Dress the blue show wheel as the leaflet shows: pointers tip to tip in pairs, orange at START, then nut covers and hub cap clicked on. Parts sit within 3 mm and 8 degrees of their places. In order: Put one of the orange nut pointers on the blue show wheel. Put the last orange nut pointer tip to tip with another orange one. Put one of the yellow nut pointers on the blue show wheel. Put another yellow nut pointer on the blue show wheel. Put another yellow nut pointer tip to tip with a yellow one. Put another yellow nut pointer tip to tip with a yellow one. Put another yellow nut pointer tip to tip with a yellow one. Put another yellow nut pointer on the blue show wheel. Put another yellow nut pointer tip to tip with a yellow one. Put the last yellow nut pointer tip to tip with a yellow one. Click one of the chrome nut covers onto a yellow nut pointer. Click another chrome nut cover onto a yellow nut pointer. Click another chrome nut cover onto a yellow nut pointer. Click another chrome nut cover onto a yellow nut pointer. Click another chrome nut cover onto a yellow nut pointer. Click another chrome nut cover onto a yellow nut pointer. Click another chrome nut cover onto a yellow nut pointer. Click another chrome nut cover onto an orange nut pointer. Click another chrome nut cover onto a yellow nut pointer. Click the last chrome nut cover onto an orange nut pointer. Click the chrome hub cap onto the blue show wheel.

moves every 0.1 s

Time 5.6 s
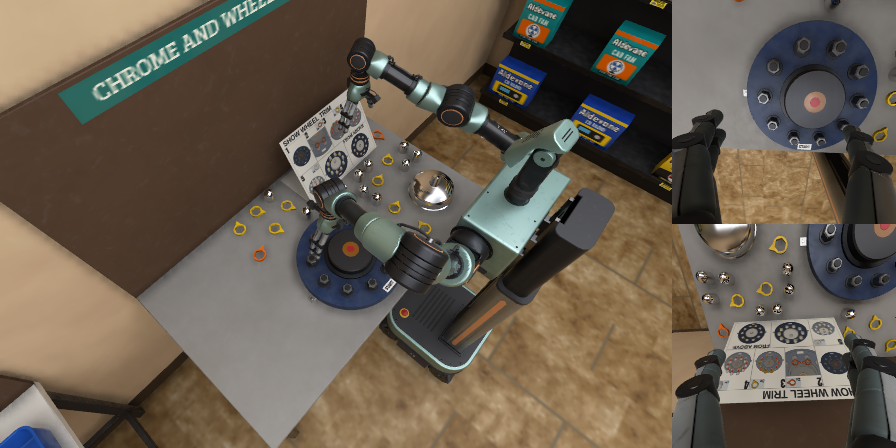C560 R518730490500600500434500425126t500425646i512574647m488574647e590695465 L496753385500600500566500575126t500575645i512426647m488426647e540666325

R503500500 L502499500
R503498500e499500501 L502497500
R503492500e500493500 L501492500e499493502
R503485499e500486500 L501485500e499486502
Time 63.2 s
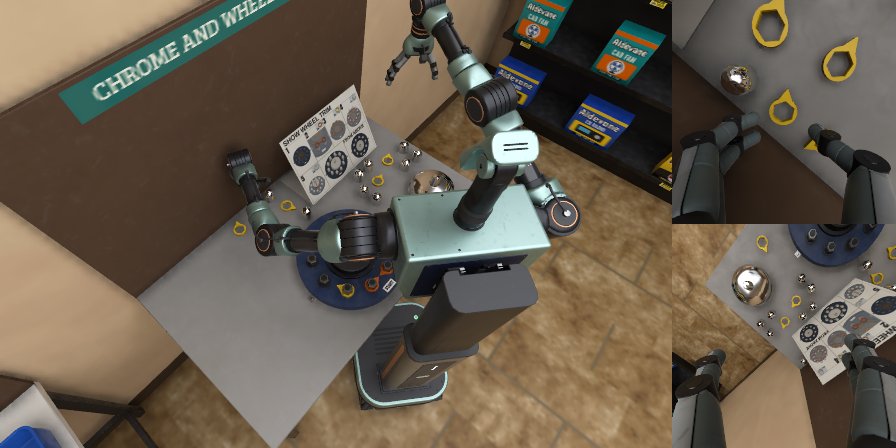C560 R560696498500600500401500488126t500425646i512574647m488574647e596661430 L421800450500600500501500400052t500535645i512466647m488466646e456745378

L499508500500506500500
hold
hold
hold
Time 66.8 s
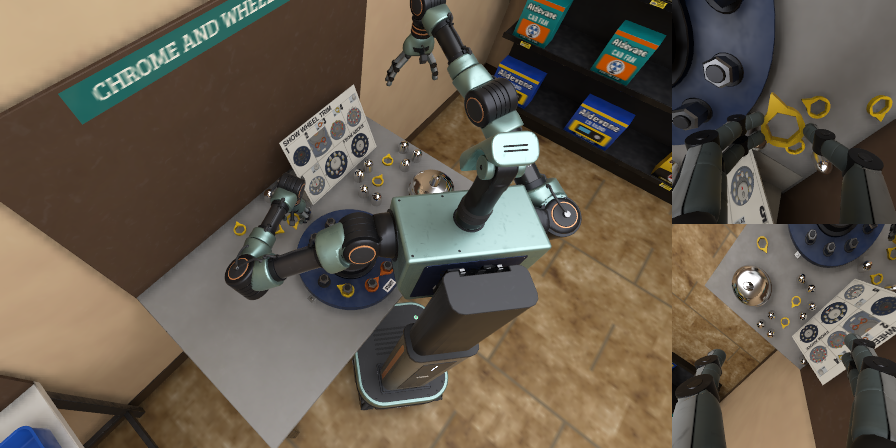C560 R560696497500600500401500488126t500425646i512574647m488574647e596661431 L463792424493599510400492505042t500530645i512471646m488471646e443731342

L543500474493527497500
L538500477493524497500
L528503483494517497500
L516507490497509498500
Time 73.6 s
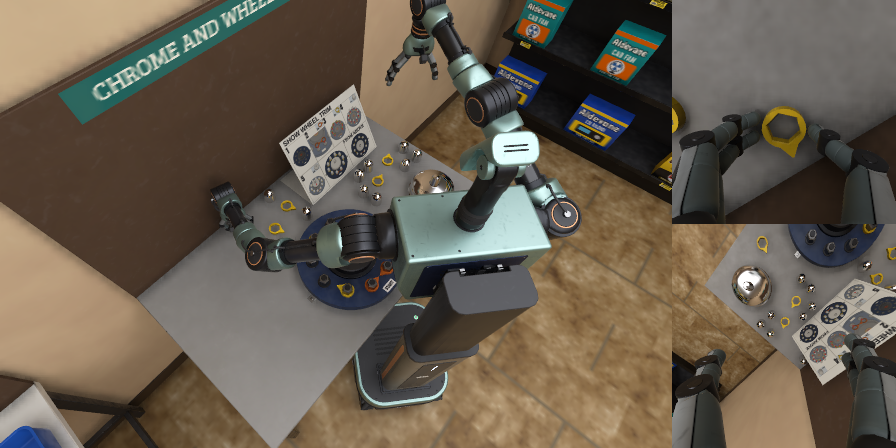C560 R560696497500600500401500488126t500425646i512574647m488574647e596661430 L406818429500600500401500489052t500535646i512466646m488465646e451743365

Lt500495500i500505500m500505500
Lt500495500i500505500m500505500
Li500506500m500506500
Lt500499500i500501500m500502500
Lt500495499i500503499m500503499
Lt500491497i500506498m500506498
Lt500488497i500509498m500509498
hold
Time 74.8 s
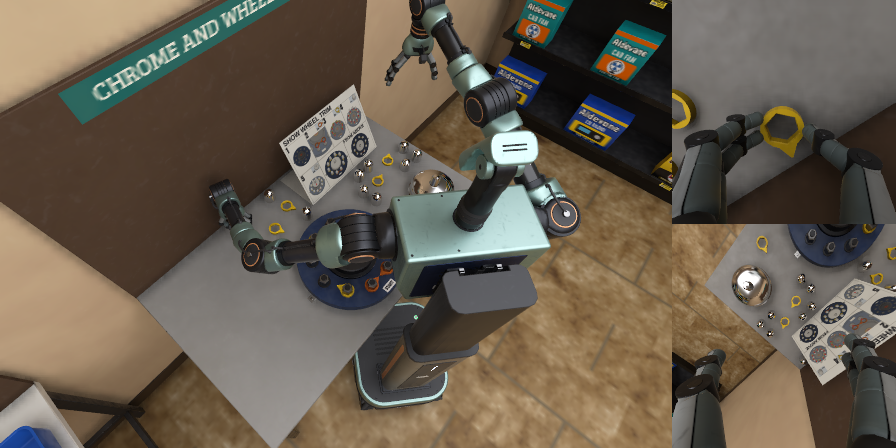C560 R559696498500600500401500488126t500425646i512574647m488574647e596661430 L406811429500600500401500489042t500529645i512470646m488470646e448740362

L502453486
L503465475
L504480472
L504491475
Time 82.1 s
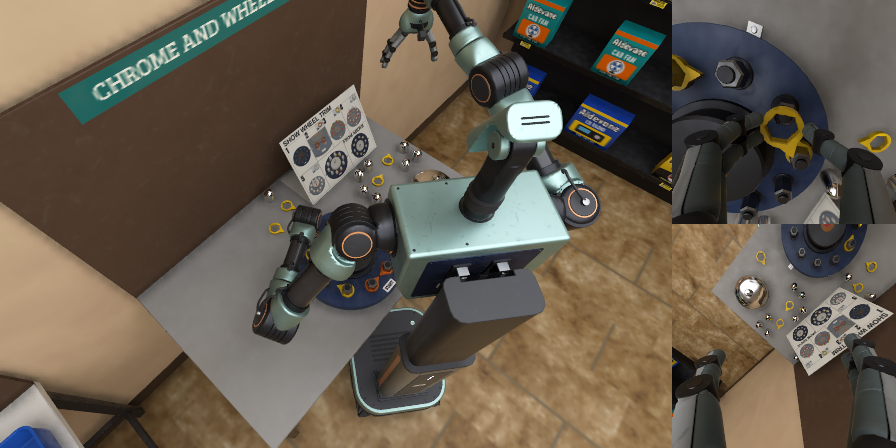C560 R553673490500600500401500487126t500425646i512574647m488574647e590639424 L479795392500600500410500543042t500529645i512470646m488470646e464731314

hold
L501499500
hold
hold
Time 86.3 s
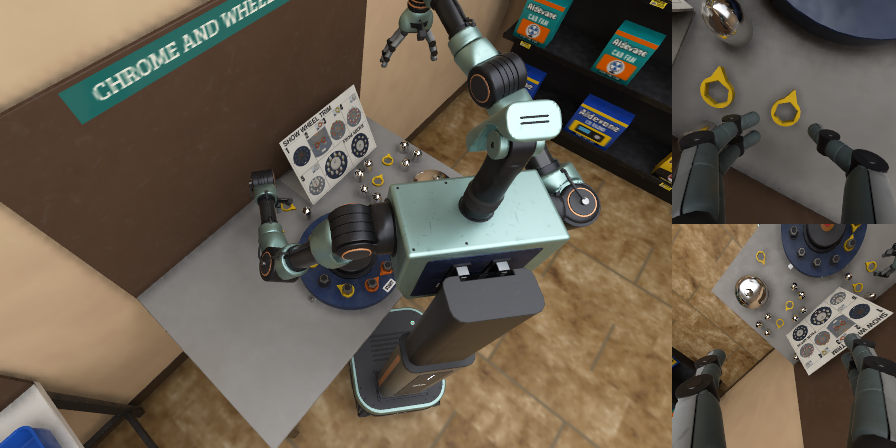C560 R553673490500600500401500487126t500425646i512574647m488574647e590640424 L442802431500600500490500401052t500535646i512466646m488466646e463737354

hold
hold
L500508498500498500500
L499517497500496500500
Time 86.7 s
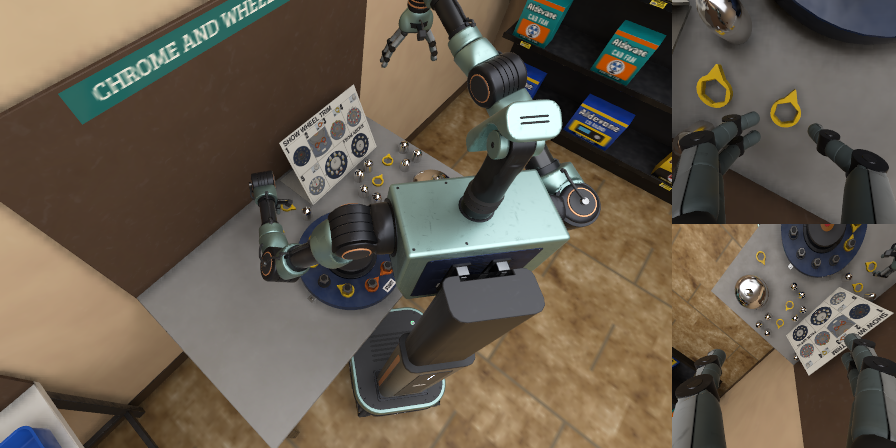C560 R553673490500600500401500487126t500425646i512574647m488574647e590640424 L441805431500600500492500400052t500535646i512466646m488466646e463737355

L499523498500496500500
L499524498
L500522498501499500500
L501518499
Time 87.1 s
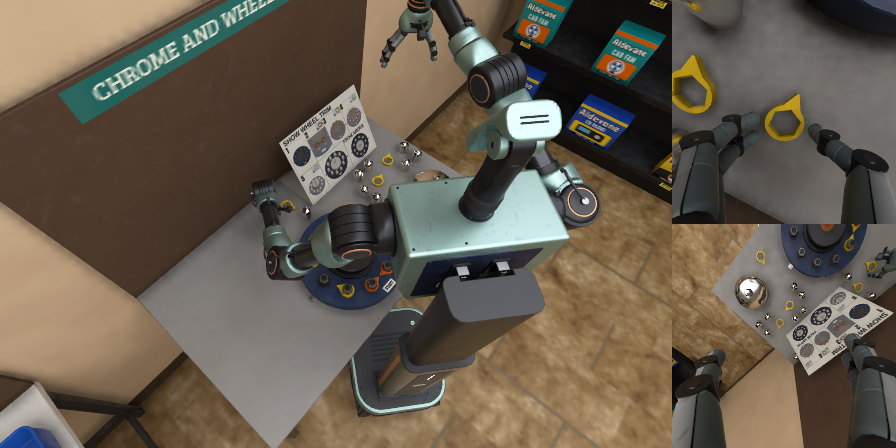C560 R553673490500600500401500487126t500425646i512574647m488574647e590640424 L440815431500600500495500400052t500535646i512466646m488466646e466739357

L501512499
L502507499t500496500i500504500m500504500
L501502499t500495500i500505500
Lt500495500m500504500
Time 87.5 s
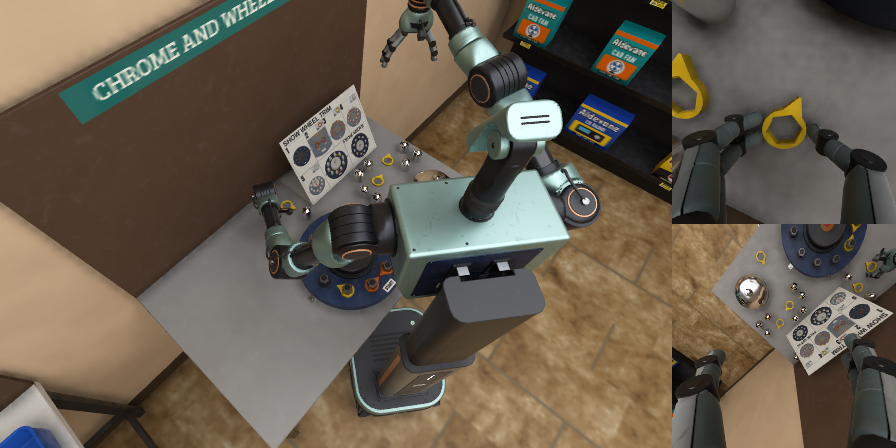C560 R553673490500600500401500487126t500425646i512574647m488574647e590640424 L441818430500600500495500400047t500533646i512469646m488469646e468740358

Lt500495500i500505500m500504500
Lt500495500i500505500m500504500
Lt500496499i500502500m500502500
Lt500491498i500504499m500504499
Lt500488497i500506499m500507499
L501498499
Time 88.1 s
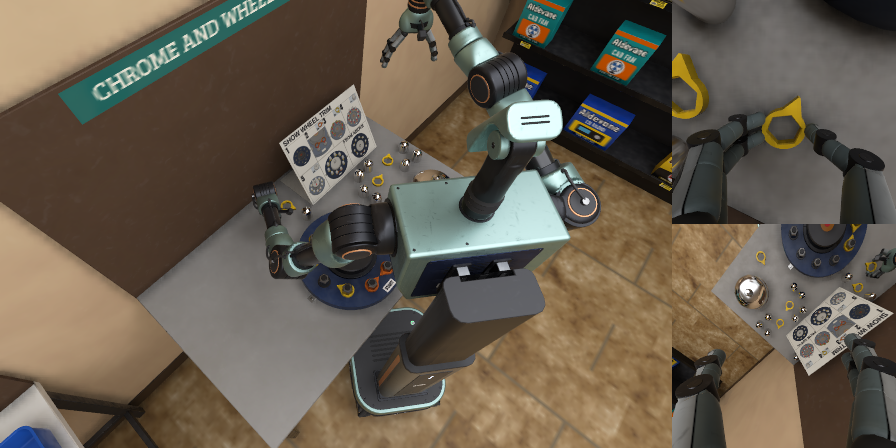C560 R553673490500600500401500487126t500425646i512574647m488574647e590640424 L441818431500600500495500400042t500531645i512472646m488471646e468740358

L501487499t500488497i500508498m500508498
L502472497m500509498
L509456489
L518449478
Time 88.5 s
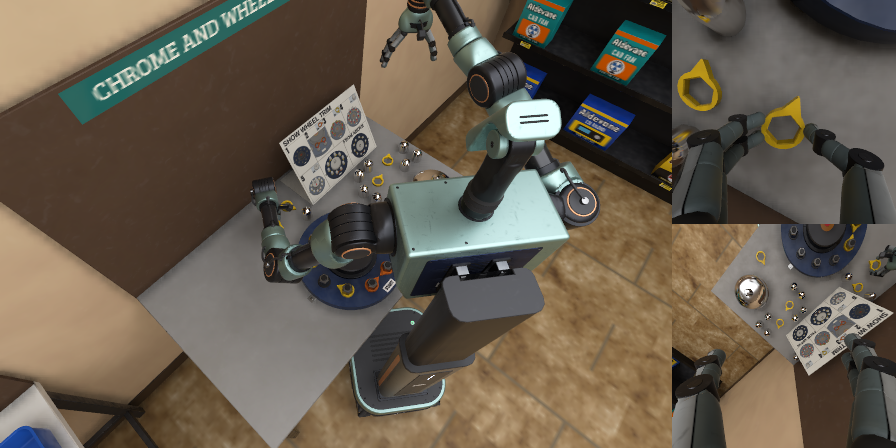C560 R553674490500600500401500487126t500425646i512574647m488574647e590640424 L442808429500600501495501400041t500530645i512472646m488471646e464738352

L529454466
L537466456
L542480450
L545489447
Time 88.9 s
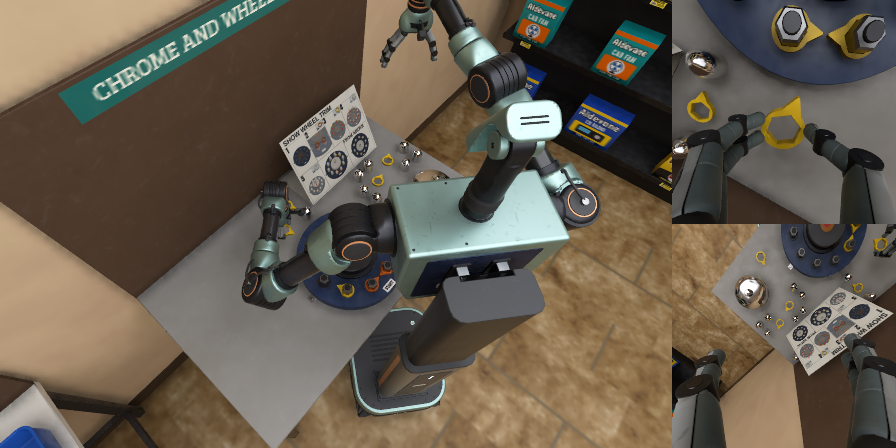C560 R553673490500600500401500487126t500425646i512574647m488574647e590640424 L456793412499600501495501400041t500530645i512472646m488471646e454729332

L545495448499500499500
L546498448
L546500447
L545500447
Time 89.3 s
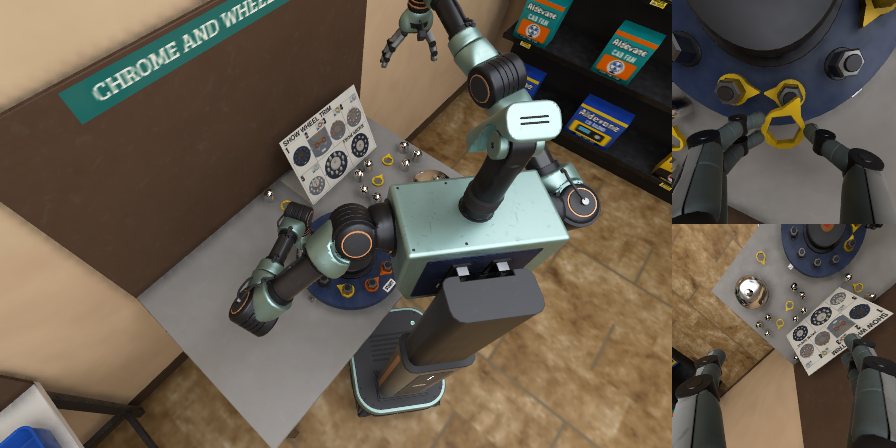C560 R553674490500600500401500487126t500425646i512574647m488574647e590640424 L475792390499600500494500400041t500530645i512472646m488471646e452720315

L541500452
L535501459
L523505473
L513508486
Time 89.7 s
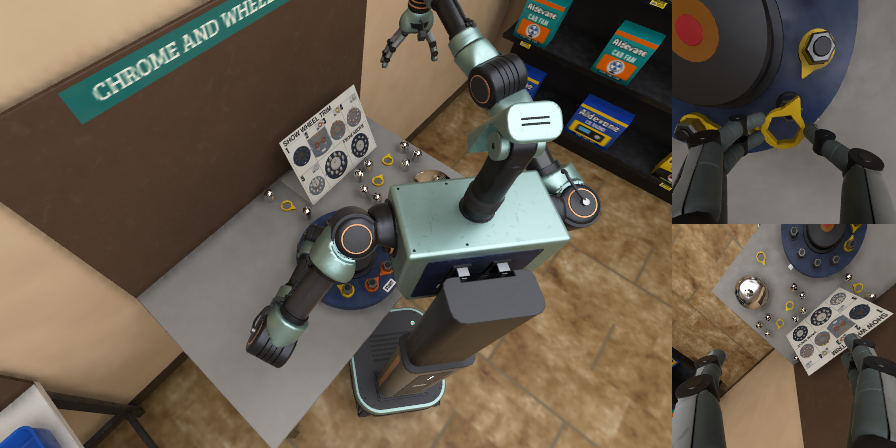C560 R553673489500600500401500487126t500425646i512574647m488574647e590640424 L489793374500600501495501400041t500530645i512472646m488471646e466721299

L505506494
L502502498
hold
hold
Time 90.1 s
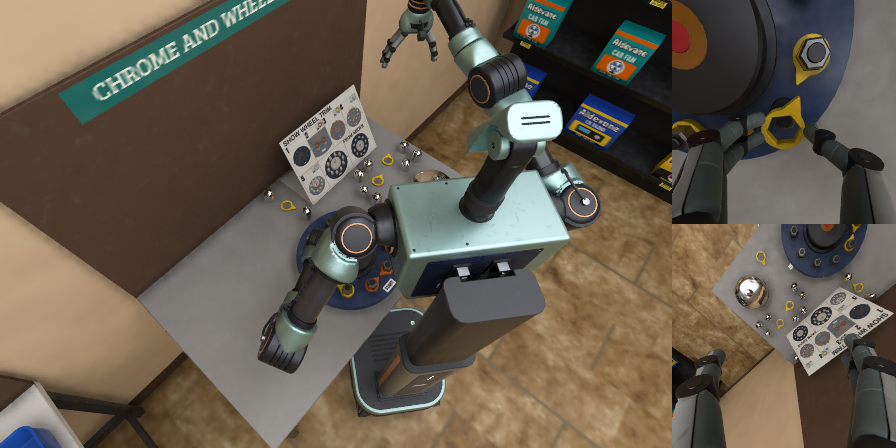C560 R553674490500600500401500487126t500425646i512574647m488574647e590640424 L490795372500600500495500400041t500530645i512472646m488471646e470723296

hold
hold
L501499499
hold
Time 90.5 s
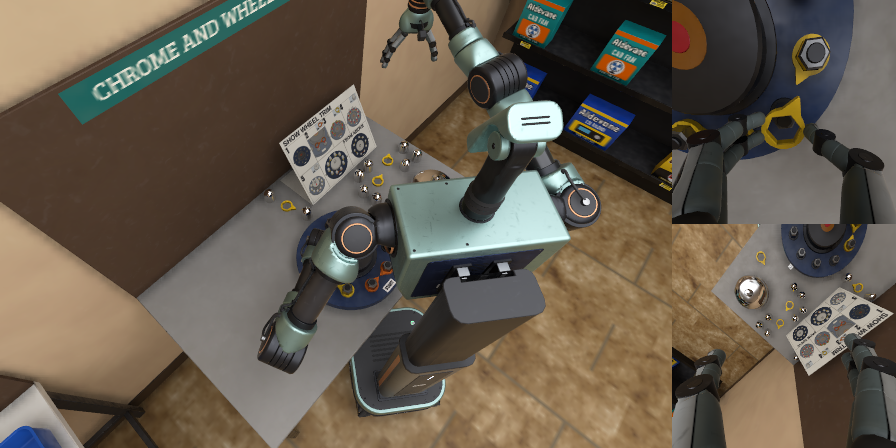C560 R553673490500600500401500487126t500425646i512574647m488574647e590640424 L490795372500600500495500400041t500530645i512472646m488471646e470723296

L501501499
L501508499
L501514498
L501515498
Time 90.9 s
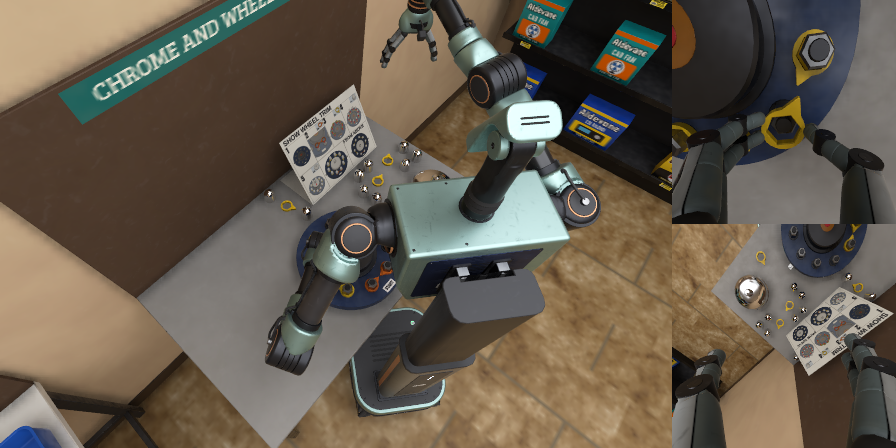C560 R553674490500600500401500487126t500425646i512574647m488574647e590640424 L490799372500600500495500400041t500530645i512472646m488471646e474725296

L502513499
L501515499
L501516499
L501515500
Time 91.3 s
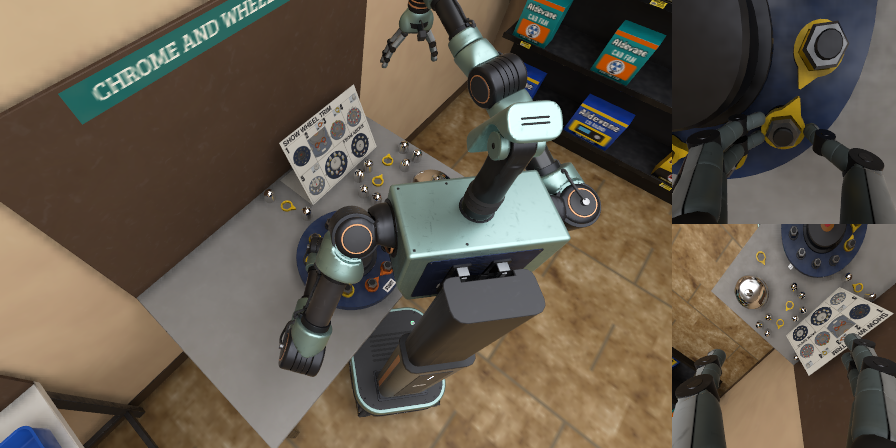C560 R553674490500600500401500487126t500425646i512574647m488574647e590640424 L490806372500600500495500400041t500530645i512472646m488471646e481729295

L501511500t500492499i500506499m500507499
Lt500497500i500502500m500502500
L501501499t500501500i500499500m500499500
Lt500502500i500498500m500498500
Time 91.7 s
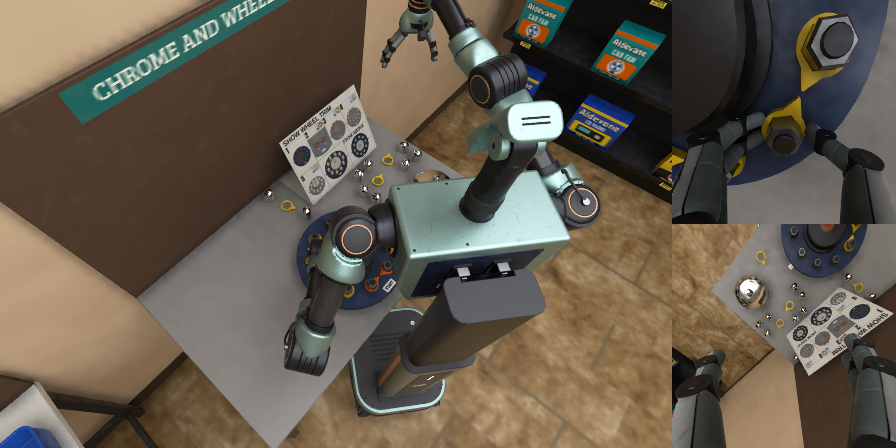C560 R553673490500600500401500487126t500425646i512574647m488574647e590640424 L491808372500600500495500400044t500532646i512471646m488470647e483730295

Lt500503500i500496500m500496500
Lt500503500i500496500m500496500
Li500496500
hold
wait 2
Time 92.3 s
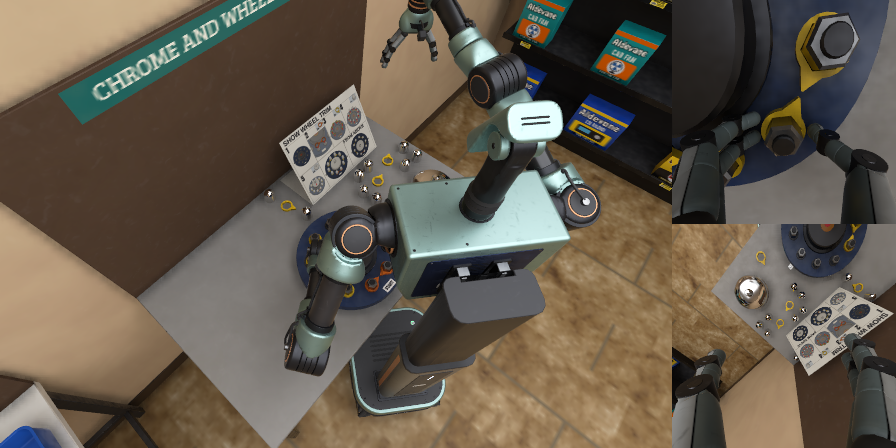C560 R553674490500600500401500487126t500425646i512574647m488574647e590640424 L490809372500600500495500400052t500535646i512466646m488466646e484730295

L501486499
L499473500
L493468502502502502500
L487469505505504504500t500501500
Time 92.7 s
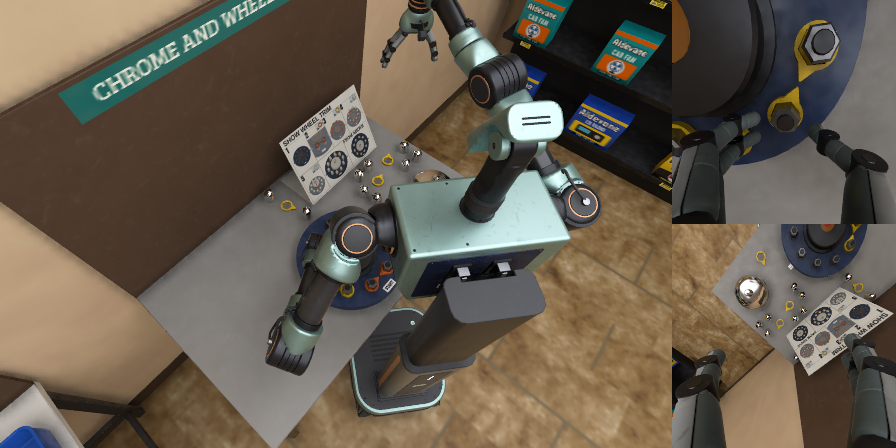C560 R553673490500600500401500487126t500425646i512574647m488574647e590640424 L488798373498600502493502400052t500535646i512466646m488466646e474725296

L482470507506505505500
L474481511506506507500
L464492515506507509500
L457497520506508510500
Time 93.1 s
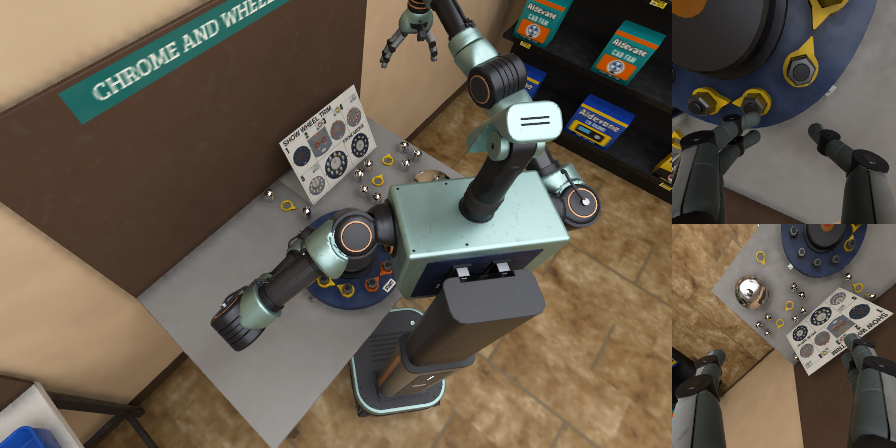C560 R553673490500600500401500487126t500425646i512574647m488574647e590640424 L475792379488599512483510402053t500536646i512466646m488466646e447706306

L453498525505508510500
L449498532505509510500
L451498537504510509500
L456498541503510508500
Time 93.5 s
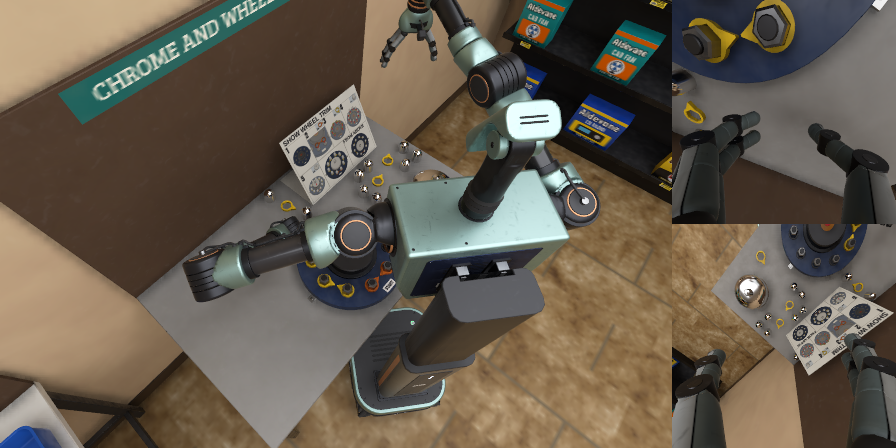C560 R553674490500600500401500487126t500425646i512574647m488574647e590640424 L453791394477595520468512406053t500536646i512466646m488466646e433688327

L466498543502509505500
L475498543501509502500
L485498546499509500500
L493499550498509498500
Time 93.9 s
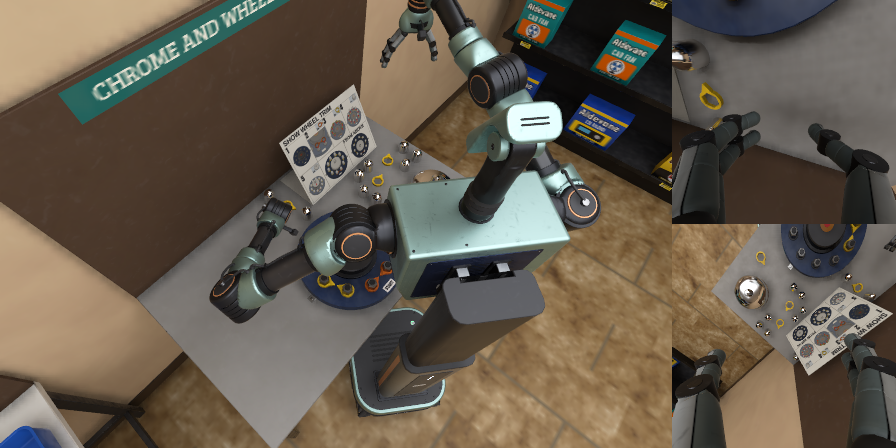C560 R553673489500600500401500487126t500425646i512574647m488574647e590640424 L443791413478595523456511411053t500536646i512466646m488466646e443711323

L500500552497509497500
L505499554495509496500
L510499556494509495500
L514499557492509494500
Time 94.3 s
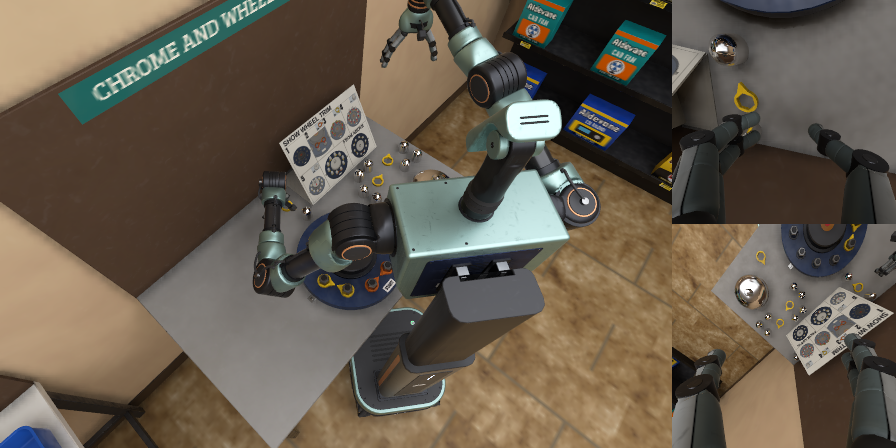C560 R553674490500600500401500487126t500425646i512574647m488574647e590640424 L445792437488598517445508417053t500536646i512466646m488466646e460736344

L516501555490509494500
L515508548490509494500
L513517538490508495500
L508521522493506496500
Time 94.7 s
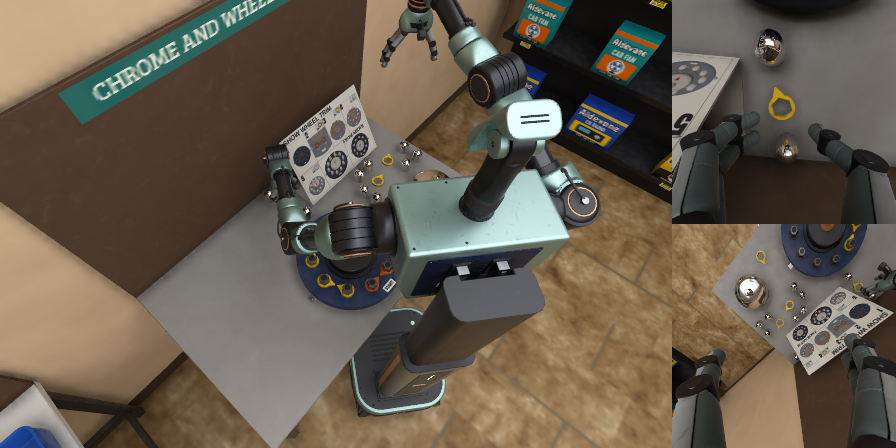C560 R553673490500600500401500487126t500425646i512574647m488574647e590640424 L451797456499600502436501423053t500536646i512466646m488466646e474738376

L504519507497503498500
L501512499499501500500
hold
hold
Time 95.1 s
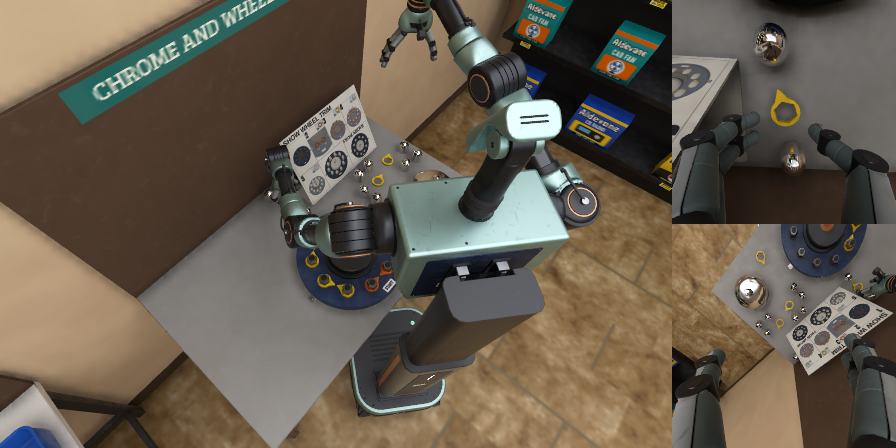C560 R552673490500600500401500487126t500425646i512574647m488574647e590639424 L451802457500600500434500425053t500536646i512466646m488466646e477737381

L501499499
hold
hold
L499512500
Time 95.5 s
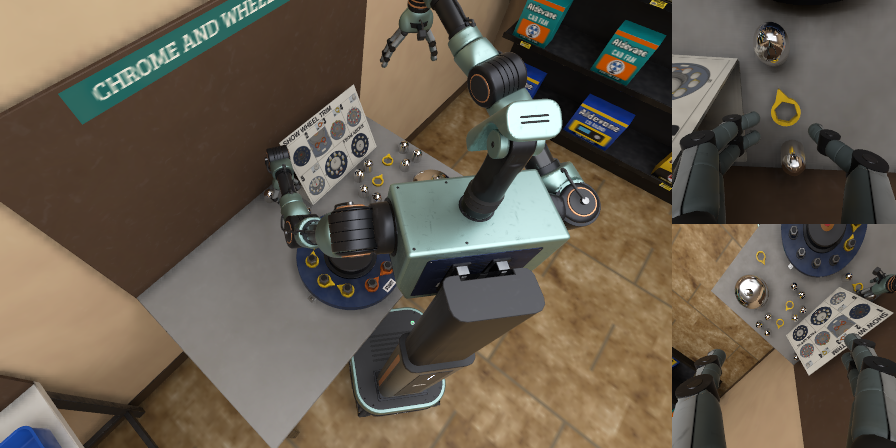C560 R553673490500600500401500487126t500425646i512574647m488574647e590640424 L451803457500600500434500425053t500536646i512466646m488466646e477737381

L497524501500500500500
L498530500
L500529500
L501522499
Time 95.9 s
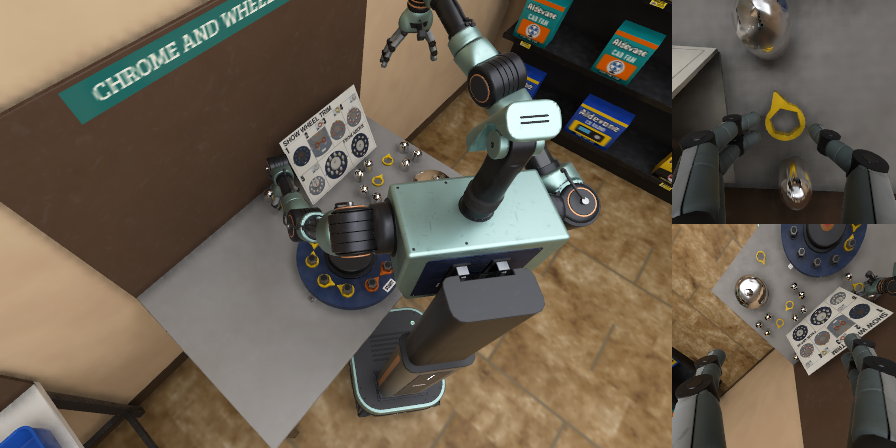C560 R553673490500600500401500487126t500425646i512574647m488574647e590640424 L450816457500600500434500425053t500536646i512466646m488466646e478735385

L502513498t500496500i500504500m500504500
L502504499t500495500i500505500m500505500
Lt500495500
L501500498t500495500i500505500m500505500
